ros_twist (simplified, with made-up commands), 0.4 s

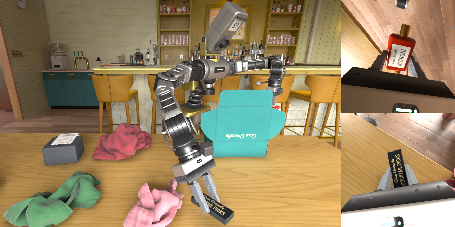R 500 -665 54, 56 -1 -83, -2 -100 0, 36. L 379 143 136, 0 0 -100, 0 100 0, 58. Base. Camera 699 -1004 402, -68 68 -28, 71 71 0

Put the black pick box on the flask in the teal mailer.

right_twist: {linear: {x: 0.000, y: 0.000, z: 0.169}, angular: {x: 0.00, y: 0.00, z: 0.00}}
right_gripper: {position: 0.033}
left_twist: {linear: {x: 0.001, y: -0.225, z: -0.039}, angular: {x: 0.01, y: 0.00, z: 0.02}}
left_gripper: {position: 0.054}
cmd_vel: {linear: {x: 0.000, y: 0.000}, angular: {z: 0.000}}
